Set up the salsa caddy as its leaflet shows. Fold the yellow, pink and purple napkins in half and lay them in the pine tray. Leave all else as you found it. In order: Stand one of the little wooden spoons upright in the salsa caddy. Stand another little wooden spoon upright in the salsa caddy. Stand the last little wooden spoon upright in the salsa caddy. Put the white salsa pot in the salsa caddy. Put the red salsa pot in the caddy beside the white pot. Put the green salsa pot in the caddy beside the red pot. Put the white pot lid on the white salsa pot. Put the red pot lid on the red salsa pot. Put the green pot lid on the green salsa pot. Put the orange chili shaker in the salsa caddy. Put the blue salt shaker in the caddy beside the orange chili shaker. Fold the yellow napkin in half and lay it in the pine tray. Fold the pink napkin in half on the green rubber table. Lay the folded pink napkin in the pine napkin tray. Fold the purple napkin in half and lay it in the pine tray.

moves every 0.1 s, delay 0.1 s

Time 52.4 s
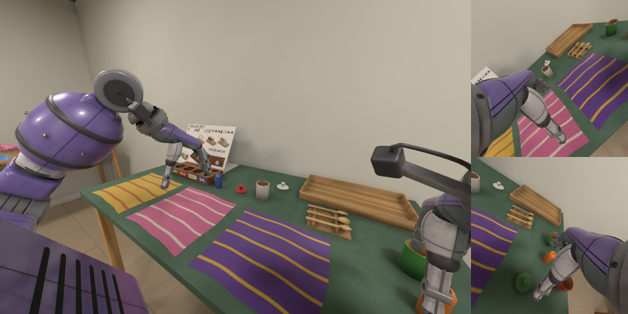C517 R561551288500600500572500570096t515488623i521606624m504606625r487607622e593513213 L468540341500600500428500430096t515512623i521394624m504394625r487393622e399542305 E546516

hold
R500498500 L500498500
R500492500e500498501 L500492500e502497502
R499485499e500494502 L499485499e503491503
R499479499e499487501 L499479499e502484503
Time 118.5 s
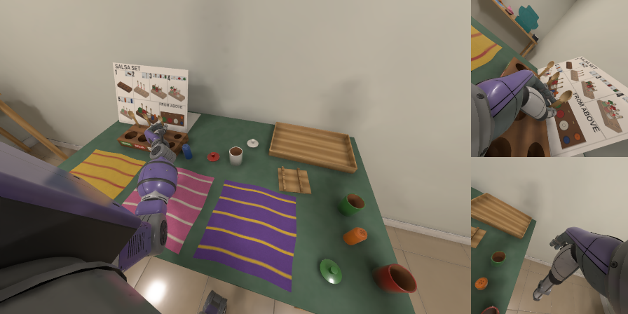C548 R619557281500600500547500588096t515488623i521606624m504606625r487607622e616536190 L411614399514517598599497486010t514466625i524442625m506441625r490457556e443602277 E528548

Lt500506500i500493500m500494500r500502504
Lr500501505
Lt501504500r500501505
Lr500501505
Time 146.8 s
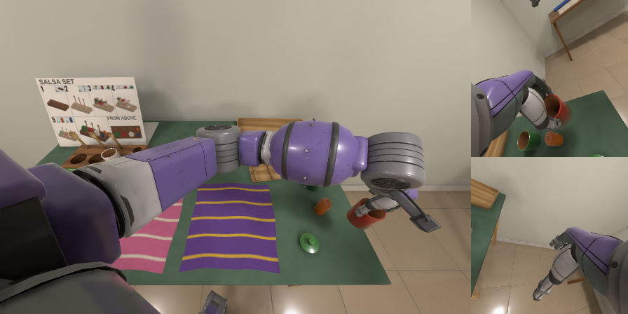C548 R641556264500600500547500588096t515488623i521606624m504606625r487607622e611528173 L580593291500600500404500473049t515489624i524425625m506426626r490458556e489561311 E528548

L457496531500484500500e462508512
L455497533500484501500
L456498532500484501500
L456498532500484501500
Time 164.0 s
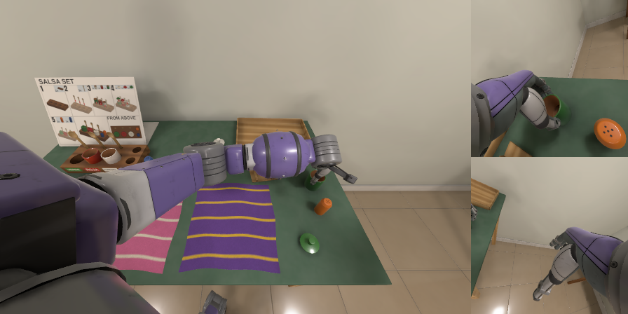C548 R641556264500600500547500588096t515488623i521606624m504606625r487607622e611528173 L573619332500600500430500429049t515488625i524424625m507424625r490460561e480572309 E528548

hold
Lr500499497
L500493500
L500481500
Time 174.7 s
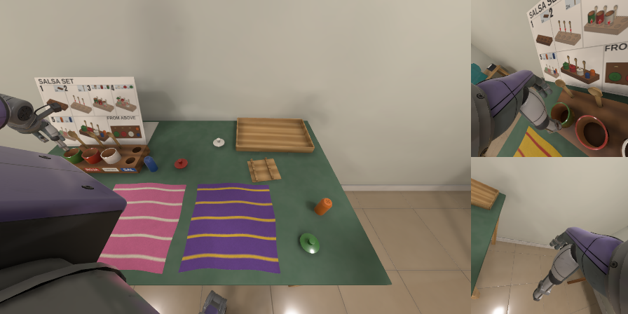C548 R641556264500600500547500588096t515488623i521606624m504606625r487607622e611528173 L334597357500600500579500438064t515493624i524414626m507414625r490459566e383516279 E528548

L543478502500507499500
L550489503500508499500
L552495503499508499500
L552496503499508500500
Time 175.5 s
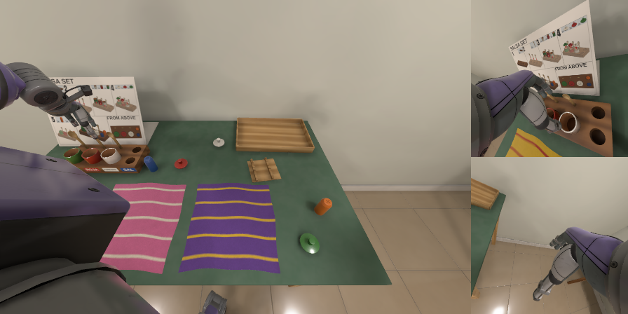C548 R641556264500600500547500588096t515488623i521606624m504606625r487607622e611528173 L376587360500600500563500422064t515493624i524414626m507414625r490459566e384504274 E528548

L552502509499510499500
L551505512499511500500e499520513
L549509514500511500500
L549509516500511500500
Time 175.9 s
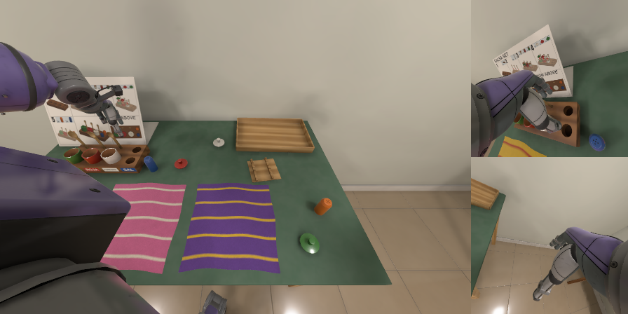C548 R641556264500600500547500588096t515488623i521606624m504606625r487607622e611528173 L398588364500600500550500414064t515493624i524414626m507414625r490459566e384511279 E528548

L549510517500511500500
L548510517500511499500
L548510517500510499500
L549510517500511500500
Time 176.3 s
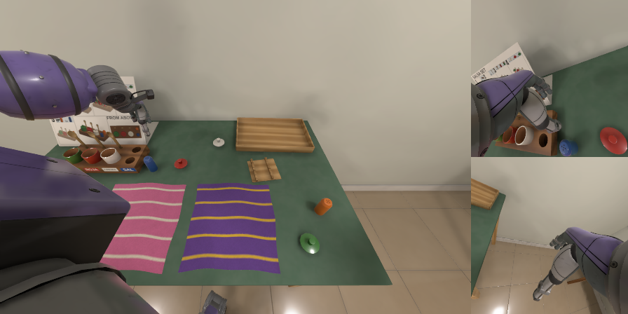C548 R641555264500600500547500588096t515488623i521606624m504606625r487607622e611528173 L416591370500600500537500407064t515493624i524414626m507414625r490459566e385522286 E528548

L549511517501511500500
L548510517501511500500
L549510517500511500500
L548510516500510500500e530532522
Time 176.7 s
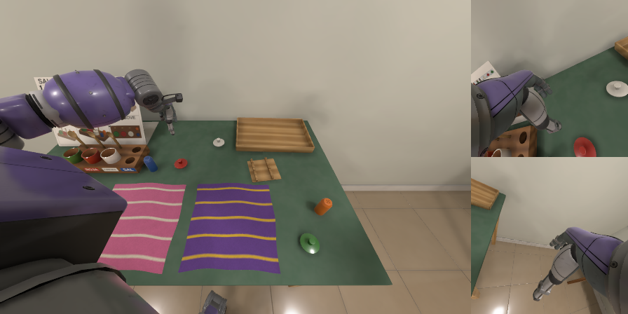C548 R641555264500600500547500588096t515488623i521606624m504606625r487607622e611528173 L440596379500600500520500402064t515493624i524414626m507414625r490459566e396546299 E528548

L548510516501511500500e532526521
L548510517501511500500e534523520
L549512517500511500500e536521520
L548511516501510500500
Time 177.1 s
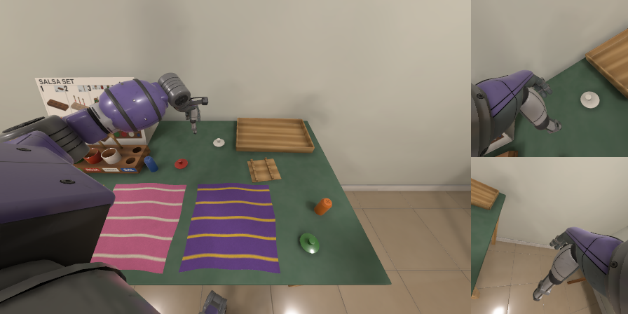C548 R641556264500600500547500588096t515488623i521606624m504606625r487607622e611528173 L458601385500600499506499400064t515493624i524414626m507414625r490459566e407555306 E528548

L540519514501509500500
L531528510501507499500
L517530506
L505526502500501500500
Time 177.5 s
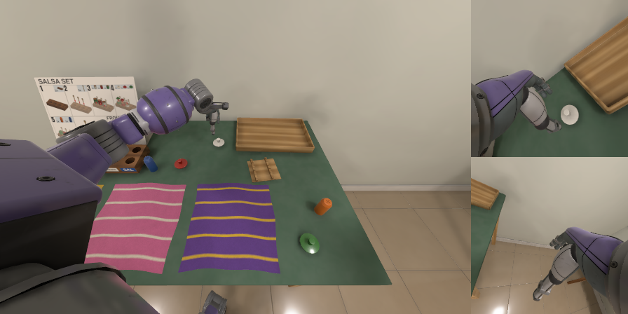C548 R641556264500600500547500588096t515488623i521606624m504606625r487607622e611528173 L477610391500600500492500400064t515493624i524414626m507414625r490459566e423563312 E528548

L499514500
hold
hold
hold
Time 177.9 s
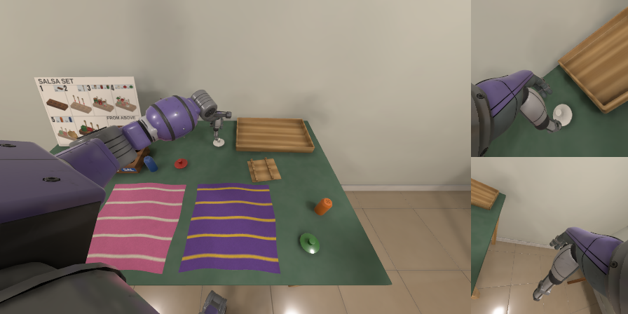C548 R641556264500600500547500588096t515488623i521606624m504606625r487607622e611528173 L477615391500600500492499400064t515493624i524414626m507414625r490459566e424564312 E528548

L500503500t500497500i500502500m500503500
L500505500t500492500i500507500m500508500
L500508500t500488500i500511500m500512500
L499509500t500489500i500511500m500512500
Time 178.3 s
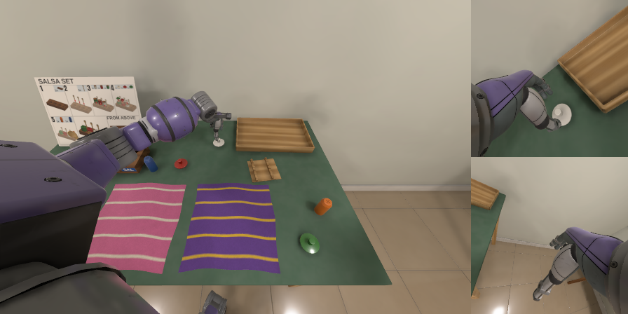C548 R641556264500600500547500588096t515488623i521606624m504606625r487607622e611528173 L477617391500600500492500400054t515488624i524418626m507419625r490459566e424565311 E528548

L499510500t501500500i500501500m499500500
L500510500t501495499i499503499m500502499r500500499
L501511499t500499500i500504500m500502500r500501500
L500510499t500496500
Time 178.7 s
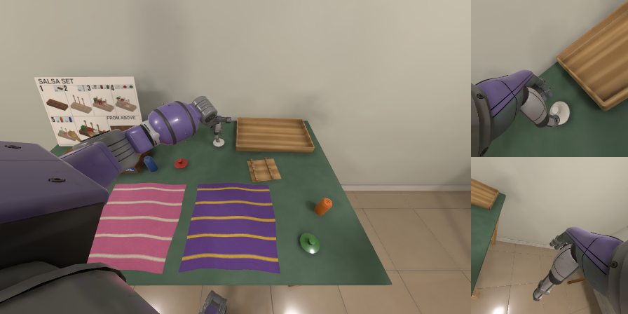C548 R641556264500600500547500588096t515488623i521606624m504606625r487607622e611528173 L477622391500600499492499400038t515480624i524426625m506427625r490460566e425567311 E528548

L500510500501500499500t499500500i500501500m500499500
L500510500t500491499i499504499m500503499r500499499
L500508500t500499500i500502500m500502500r500499500
L500505500t500497500i500503500
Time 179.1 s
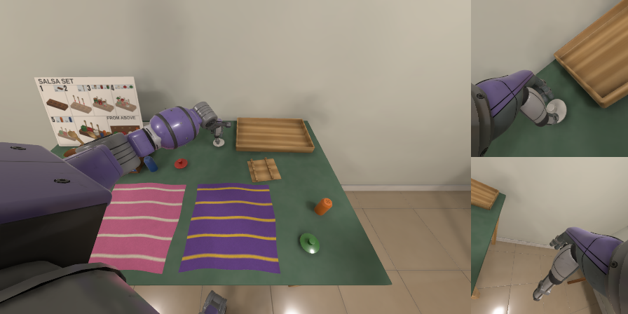C548 R641556264500600500547500588096t515488623i521606624m504606625r487607622e611528173 L477626391501600500492500400029t515475624i523431625m506430624r490460566e425568310 E528548

L500503500t501491498i500506499m500505499r500500498
Lt500501500i500499500m500500501r500501500
Lm500499501r500500501
hold
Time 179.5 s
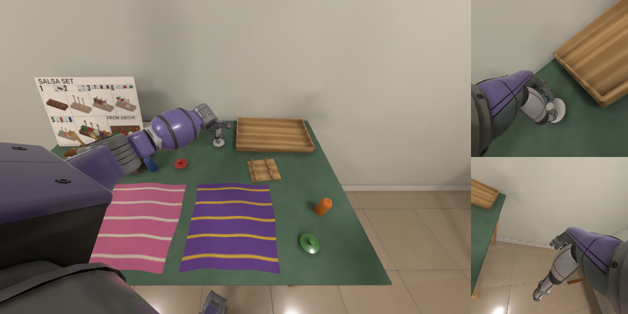C548 R641556264500600500547500588096t515488623i521606624m504606625r487607622e611528173 L477627391501600500492500400025t515472623i524432625m506431625r490460565e425569310 E528548

Lt500499501i500502500m500503500
Lt500496501i500505500m500505500
Lm500505500
Lt500494500i500505500m500505500
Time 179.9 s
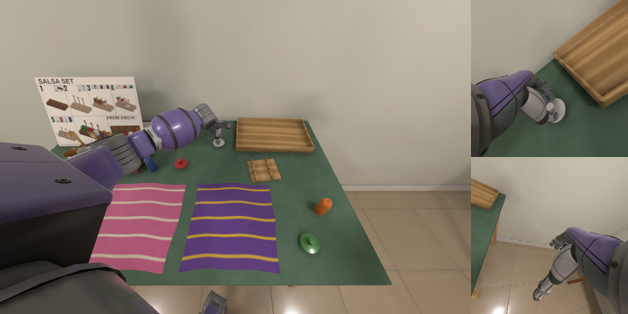C548 R641556264500600500547500588096t515488623i521606624m504606625r487607622e611528173 L477627391501600500492500400023t515472625i524435625m506435625r490459566e425569310 E528548

Lt500494500i500505500m500505500
Lt500494500i500505500m500505500
Lt500494500i500505500m500506500
Li500505500m500506500
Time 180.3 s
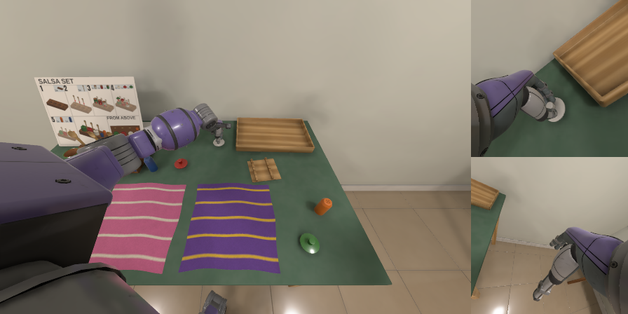C548 R641556264500600500547500588096t515488623i521606624m504606625r487607622e611528173 L477626391501600500492500400011t515467625i524440625m506440626r490459566e425569310 E528548

Lt500499499i500505500m500501499
Lt500497499i500502500m500502499
Lt500491498i499502499m500504498r500500499
Lt501487496i499503498m499507497r500500497
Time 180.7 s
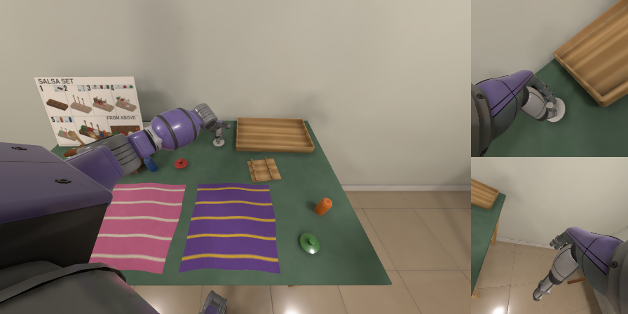C548 R641556264500600500547500588096t515488623i521606624m504606625r487607622e611528173 L477627391501600500492500400010t515467625i524443626m507441626r490459566e425569310 E528548

Lt501488497m499506498
Lt500490497r500500497
Lr500500497
Lr500500497
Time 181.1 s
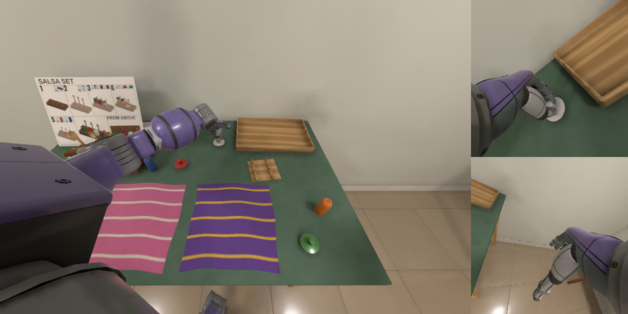C548 R641556264500600500547500588096t515488623i521606624m504606625r487607622e611528173 L477626391501600500492500400007t515464625i524443625m506441626r490459562e425569310 E528548

hold
L500498500r500500497
L500489500
L499477500
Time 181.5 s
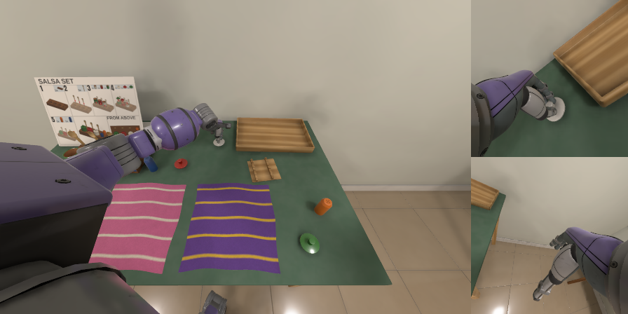C548 R641556264500600500547500588096t515488623i521606624m504606625r487607622e611528173 L477625391501600500492500400007t515464625i524443625m506441626r490459559e425568310 E528548

L499465500i499504499r500499498
L497457499e490481505
L488457494500497500500
L477464489499492500500m500507497r500499499
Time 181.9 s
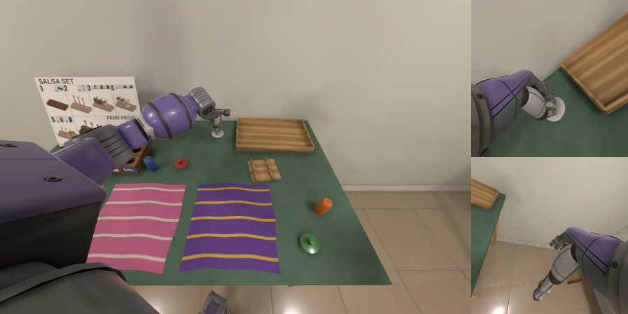C548 R641556264500600500547500588096t515488623i521606624m504606625r487607622e611528173 L476610391501600501492501400007t515464625i524443625m506441626r490458557e422564311 E528548

L468476484499489501500
L461484481500487500500t500490497i499505498r500499499
L458489480499486500500t500488496i499506498
L458489480499486500500m500507497
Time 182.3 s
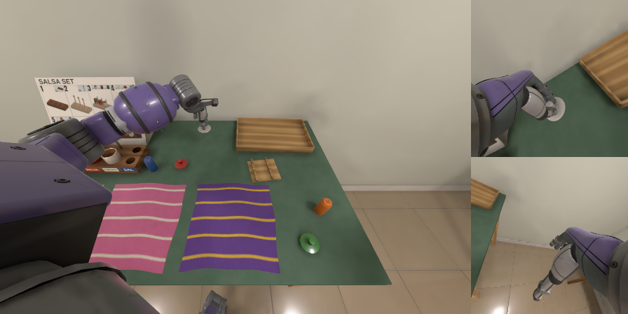C548 R641556264500600500547500588096t515488623i521606624m504606625r487607622e611528173 L460600383500600501512501401006t515464625i524443625m506442626r490457556e407555306 E528548

L456489479499485500500
L457490479499486500500
L457490480499486501500
L457490480500486501500
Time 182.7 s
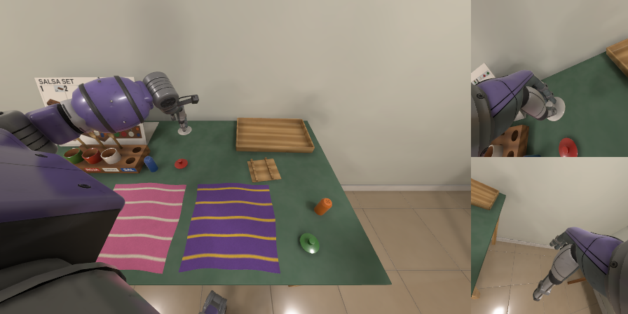C548 R641556264500600500547500588096t515488623i521606624m504606625r487607622e611528173 L441595374500600500533500406006t515464625i524443625m506442626r490457556e394544297 E528548

L459490479500486500500
L458489479499486500500
L457490481499486500500
L457491483499486500500e490460478
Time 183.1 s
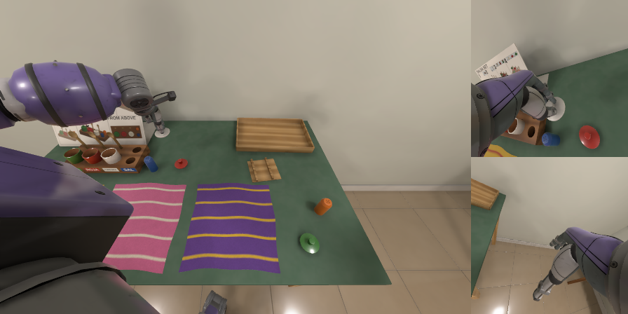C548 R641556264500600500547500588096t515488623i521606624m504606625r487607622e611528173 L423591365500600501552501414006t515464625i524443625m506442626r490457556e386524288 E528548

L455493485499487500500
L454496487500489500500
L452499490500490500500t500490497i499505498m500506497
L453501493499491500500t500489497m500507497
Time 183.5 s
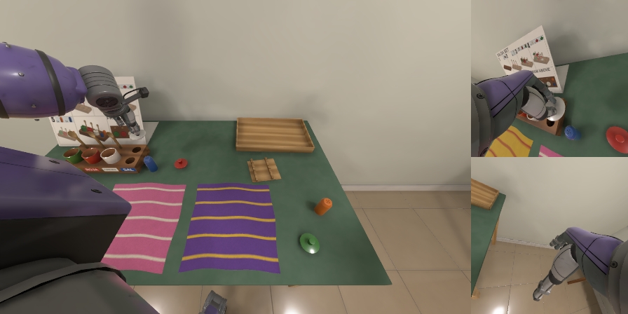C548 R641556264500600500547500588096t515488623i521606624m504606625r487607622e611528173 L403589359500600500566500425006t515464625i524443625m506442626r490457556e384510280 E528548

L453501495499492501500t500490497m500506497
L453502496500492501500t500488496m500507497
L453503496500492500500t500490497
L454506496500492500500t500491497i499504498m500506497
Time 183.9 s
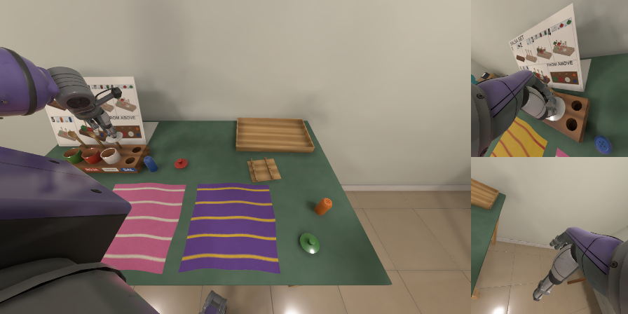C548 R641556264500600500547500588096t515488623i521606624m504606625r487607622e611528173 L382590357500600500575500433006t515464625i524443625m507442626r490457556e384505276 E528548

L465519498500494501500t500490497m499506497
L477533500500496501500t500491497i498504499
L490534502t500489497
L497524502t500488496
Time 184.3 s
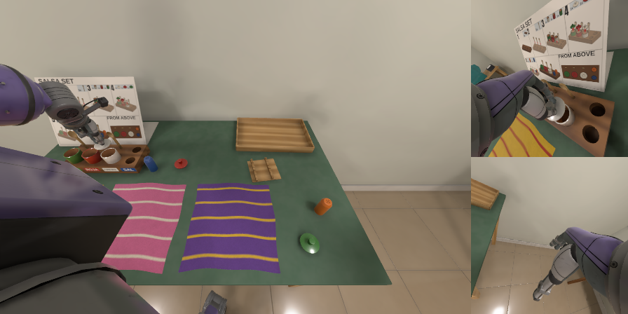C548 R641556264500600500547500588096t515488623i521606624m504606625r487607622e611528173 L371601357500600499579500438006t515464625i524443625m506442626r490457556e384511279 E528548

L500512501i499506498m500507497
Lt500492498i499504499m500505498
hold
L500500500
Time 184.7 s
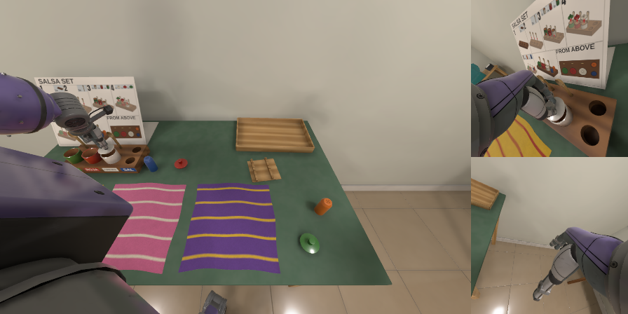C548 R641556264500600500547500588096t515488623i521606624m504606625r487607622e611528173 L371604357499600500579500438007t515464625i523443625m506442626r490457556e384513280 E528548

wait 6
L500500499
L500501498
L501502498
L501502499
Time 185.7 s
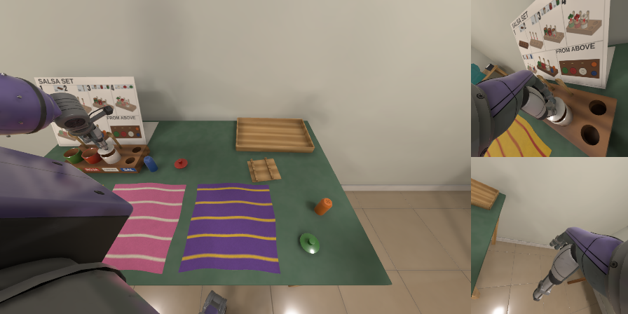C548 R641556264500600500547500588096t515488623i521606624m504606625r487607622e611528173 L371604357499600500579500438007t515464625i523443626m506442626r490457556e384513280 E528548

L501503499
L500503499
L500503500
L500503501t499491497i499505498
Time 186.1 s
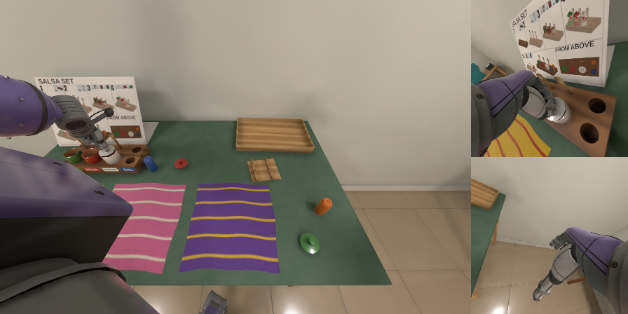C548 R641556264500600500547500588096t515488623i521606624m504606625r487607622e611528173 L371605356499600500579500438007t515464625i523443626m506442626r490457556e384513280 E528548

L500503500
L500503500
L500503500
L500503500
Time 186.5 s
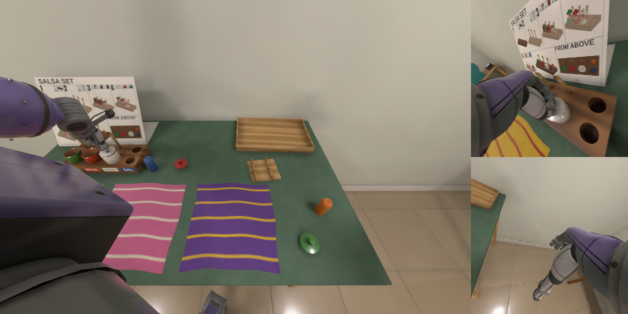C548 R641556264500600500547500588096t515488623i521606624m504606625r487607622e611528173 L371607356499600500579500438007t515465625i523443625m506442626r490457556e384514280 E528548

L500503500
L500504500
hold
L500502500
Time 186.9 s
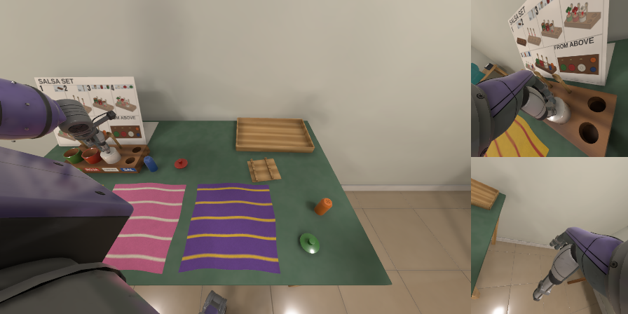C548 R641556264500600500547500588096t515488623i521606624m504606625r487607622e611528173 L371608356499600500579500438007t514465625i523443625m506442626r490457556e384515281 E528548

hold
hold
L500500500
hold
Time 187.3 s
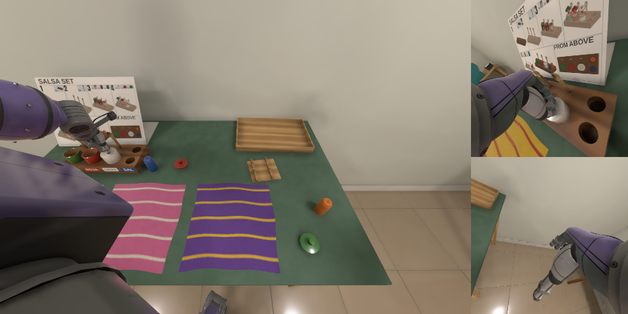C548 R641556264500600500547500588096t515488623i521606624m504606625r487607622e611528173 L371609356499600500579500438007t514465625i523444625m506443625r490457556e384515281 E528548

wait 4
Lt500494498i500503499m500503499
Lt500498500i500501500m500501500
Lt500501500i500499500m500499500
Lt500501500i499498500m500498500
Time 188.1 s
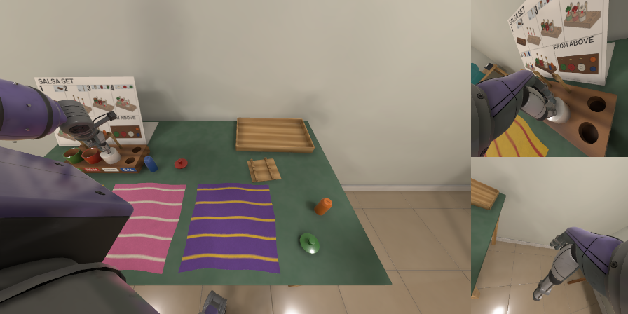C548 R641556264500600500547500588096t515488623i521606624m504606625r487607622e611528173 L371609356499600500579500438007t515465625i524444625m506442626r490457556e384515281 E528548

Lt500502500i500498500m500498500
Lt500502500i500497500m500497500
Lt500506500i500494500m500493500r500501502
Lt500510499i500489500m500487500r500501505
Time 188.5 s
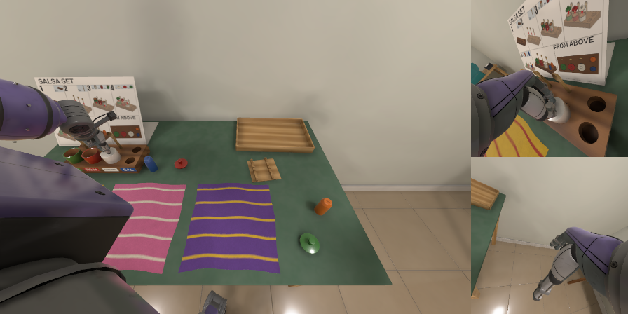C548 R641556264500600500547500588096t515488623i521606624m504606625r487607622e611528173 L371609356499600500579500438013t514468625i524440625m506439625r490457556e384515281 E528548

Lt500509499i500490500m500490500r500503506
Li500493500r500502506
Lr500501505
Lt501501500
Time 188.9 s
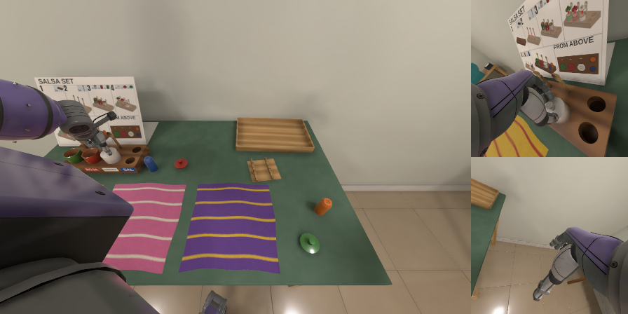C548 R641556264500600500547500588096t515488623i521606624m504606625r487607622e611528173 L371609356499600500579500438034t514478624i523429625m506428625r490460563e384515281 E528548

Lr500500502
hold
hold
L500488500
L501474500
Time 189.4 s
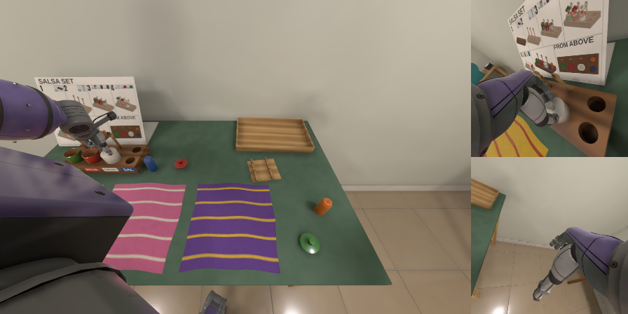C548 R641556264500600500547500588096t515488623i521606624m504606625r487607622e611528173 L371609356499600500579500438035t515478624i523428625m506428625r490460566e384515281 E528548

L507464500500501500500
L516462500500503500500
L532476501500508499500
L546496501500512499500
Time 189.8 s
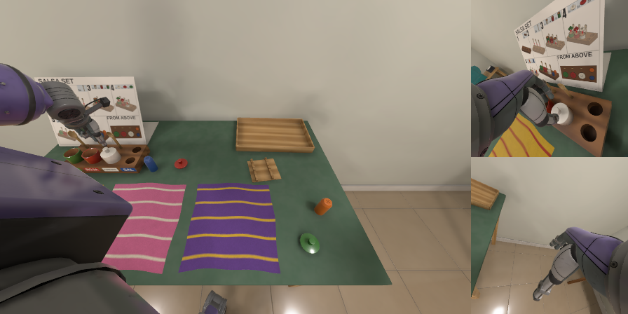C548 R641556264500600500547500588096t515488623i521606624m504606625r487607622e611528173 L376593357499600500576501435035t515478624i523428625m506428625r490460566e384506276 E528548

L551506501500512500500
L552509501500512500500
L553510501500513500500
L552510501500513499500
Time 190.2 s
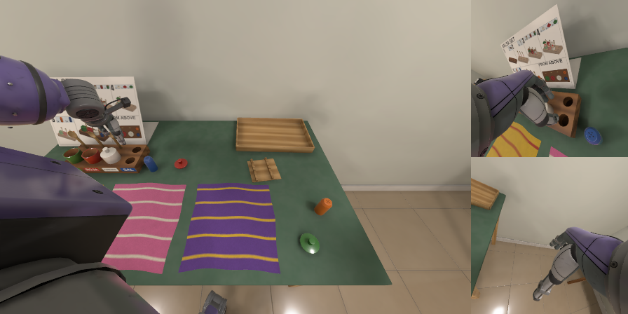C548 R641556264500600500547500588096t515488623i521606624m504606625r487607622e611528173 L398596357499600500563501423035t515478624i523428625m506428625r490460566e384510280 E528548

L552510501499512499500
L552509501500512500500
L552509501500512500500
L550511501500512499500
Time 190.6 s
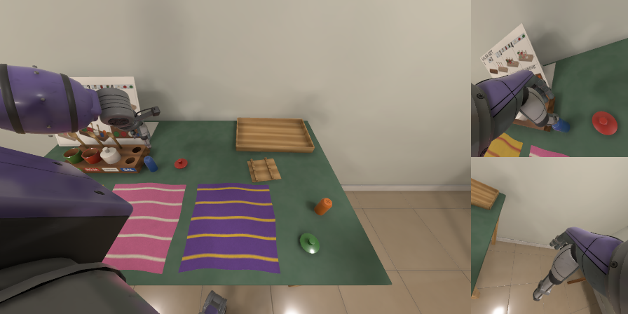C548 R641556264500600500547500588096t515488623i521606624m504606625r487607622e611528173 L418599357500600500550500413035t515478624i523428625m506428625r490460566e385518284 E528548

L544520501500511499500
L533528500500508500500
L519530500500505500500
L506525500
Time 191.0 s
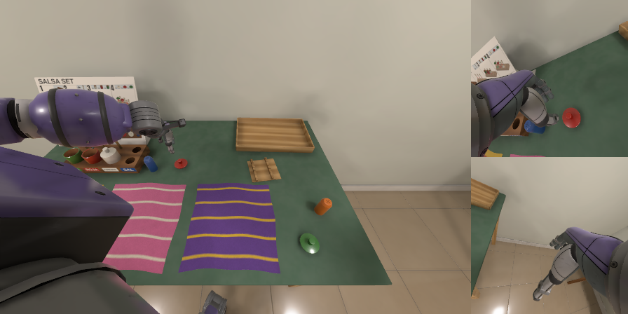C548 R641556264500600500547500588096t515488623i521606624m504606625r487607622e611528173 L438609358500600500535500406035t515478624i523428625m506428625r490460566e389537292 E528548

L500514500
hold
hold
hold
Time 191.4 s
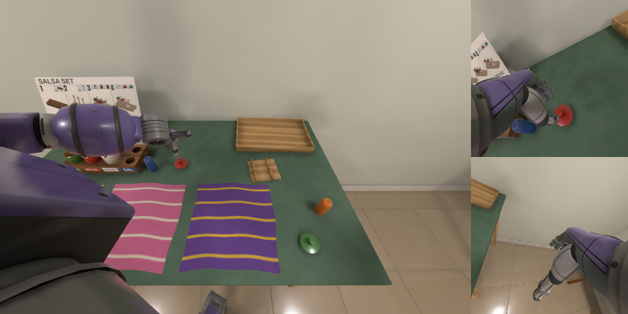C548 R641556264500600500547500588096t515488623i521606624m504606625r487607622e611528173 L439614358500600500534500406035t515478624i523428625m506428625r490460566e389539292 E528548

L500503500
L500507500
L500511500
L500513499
L500514499
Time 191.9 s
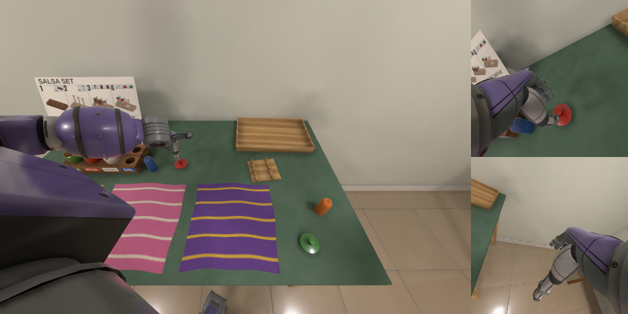C548 R641556264500600500547500588096t515488623i521606624m504606625r487607622e611528173 L439617358500600500534500406035t515478624i523428625m506428625r490460566e390540293 E528548

L500514500500499500500
L501515500
L500514499
L500511499
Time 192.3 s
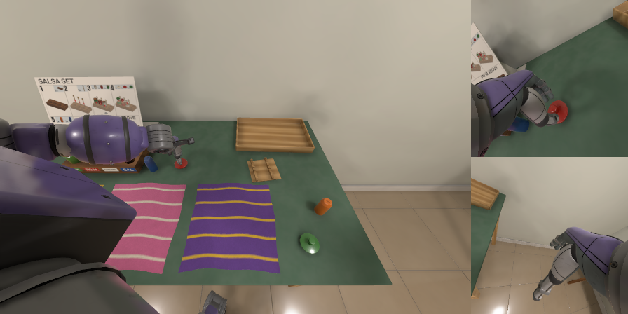C548 R641556264500600500547500588096t515488623i521606624m504606625r487607622e611528173 L439623357500600500535500406035t515478624i523428625m506428625r490460566e391544293 E528548

L500507500
L500503501
L500501500
hold
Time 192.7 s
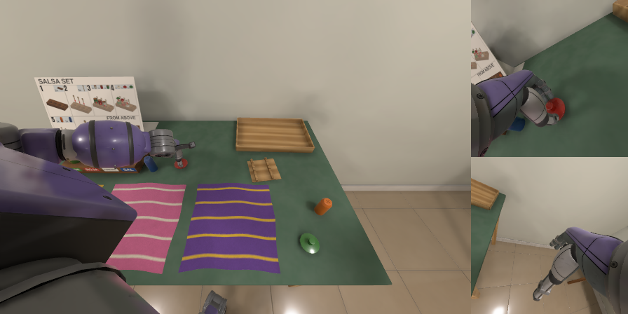C548 R641556264500600500547500588096t515488623i521606624m504606625r487607622e611528173 L439626357500600500535500406035t515478624i523428625m506428625r490460566e392546293 E528548

hold
Lt500498500i500502500m500503500
Lt500495500i500505500m500505500
Lt500496500m500505500
Lt500496500i500505500m500505500
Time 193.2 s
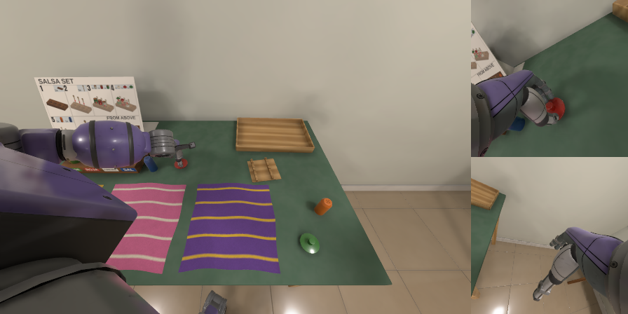C548 R641556264500600500547500588096t515488623i521606624m504606625r487607622e611528173 L439626357500600500535500406028t515475624i523432625m506432625r490460566e392546293 E528548

Lt500497500i500505500m500505500
Lt500497500i500505500m501505500
Lt500497500i500505500m501505500
Lt500496500i500505500m500505500
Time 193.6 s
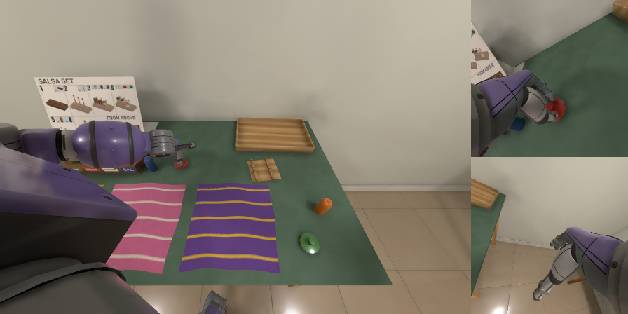C548 R641556264500600500547500588096t515488623i521606624m504606625r487607622e611528173 L439626357500600500535500406019t515472624i523438625m506438625r490460566e392546293 E528548

Li500505500m500506500
Lt499496500i500505500m500506500
Lt499501500i500505500m500501499
Li500505500
